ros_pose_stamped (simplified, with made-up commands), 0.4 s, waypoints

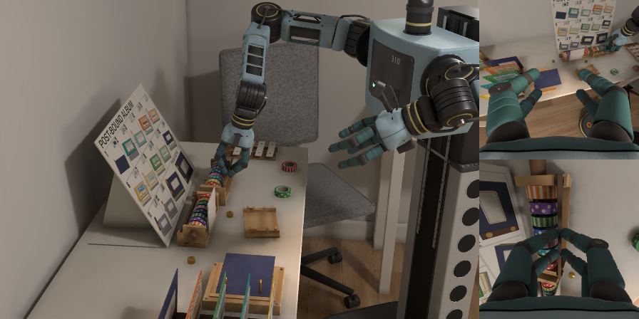R 489 -158 67, 23 -11 -97, -88 40 -26, 0, tips 18 -7 131, 19 9 131, -19 9 131, -19 -8 131. L 401 330 317, 65 -54 -53, -64 -77 0, 56, tips 19 36 131, 19 -36 131, -19 -36 131, -19 36 131. Base. Camera 942 1350 814, -28 -87 -42, -95 31 0
right_pose: {position: {x: 0.4886, y: -0.1581, z: 0.0666}, orientation: {x: -0.537, y: 0.834, z: -0.110, w: 0.069}}
right_gripper: {position: 0.0000}
right_thumb: {thumb_x: 0.0183, thumb_y: -0.0071, thumb_z: 0.1306}
right_index: {index_x: 0.0186, index_y: 0.0091, index_z: 0.1308}
right_middle: {middle_x: -0.0186, middle_y: 0.0087, middle_z: 0.1306}
right_ring: {ring_x: -0.0186, ring_y: -0.0076, ring_z: 0.1305}
left_pose: {position: {x: 0.4006, y: 0.3296, z: 0.3172}, orientation: {x: 0.823, y: -0.298, z: 0.455, w: 0.164}}
left_gripper: {position: 0.0563}
left_thumb: {thumb_x: 0.0186, thumb_y: 0.0364, thumb_z: 0.1310}
left_index: {index_x: 0.0186, index_y: -0.0361, index_z: 0.1309}
left_middle: {middle_x: -0.0186, middle_y: -0.0362, middle_z: 0.1310}
left_ring: {ring_x: -0.0186, ring_y: 0.0363, ring_z: 0.1310}
base: {forward: 0.0000, left: 0.0000, turn_left: 0.000}

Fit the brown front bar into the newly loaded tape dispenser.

right_pose: {position: {x: 0.4908, y: -0.1574, z: 0.0564}, orientation: {x: -0.538, y: 0.833, z: -0.111, w: 0.069}}
right_gripper: {position: 0.0005}
right_thumb: {thumb_x: 0.0183, thumb_y: 0.0079, thumb_z: 0.1226}
right_index: {index_x: 0.0186, index_y: -0.0114, index_z: 0.1188}
right_middle: {middle_x: -0.0186, middle_y: -0.0128, middle_z: 0.1181}
right_ring: {ring_x: -0.0186, ring_y: 0.0130, ring_z: 0.1184}
left_pose: {position: {x: 0.4006, y: 0.3297, z: 0.3173}, orientation: {x: 0.823, y: -0.298, z: 0.455, w: 0.164}}
left_gripper: {position: 0.0568}
left_thumb: {thumb_x: 0.0186, thumb_y: 0.0366, thumb_z: 0.1310}
left_index: {index_x: 0.0186, index_y: -0.0366, index_z: 0.1302}
left_middle: {middle_x: -0.0186, middle_y: -0.0363, middle_z: 0.1310}
left_ring: {ring_x: -0.0186, ring_y: 0.0367, ring_z: 0.1310}
